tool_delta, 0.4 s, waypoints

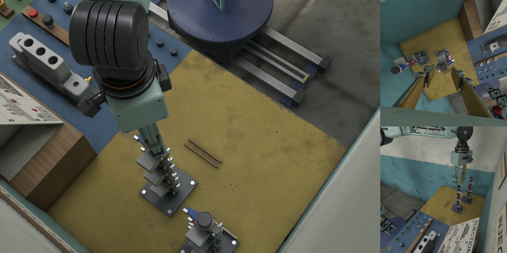R -127 846 356, 2 100 0, -36 0 93, 56. Camera 1223, -5 91 40, 100 6 0

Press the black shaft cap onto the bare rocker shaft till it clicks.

R440535456500500500500
